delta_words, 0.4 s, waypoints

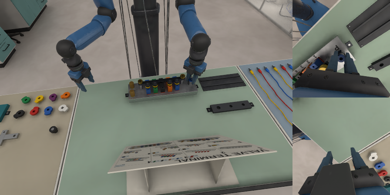R -357 572 528, 0 100 1, -39 0 -92, 60. L 198 597 549, 0 100 0, 74 0 -67, 23. Base. Camera 659, -6 80 60, 100 7 0

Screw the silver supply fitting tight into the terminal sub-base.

R left 1 away 1 tipaway 0 L left 1 up 3 away 1 cw 52 close 10 B500500500
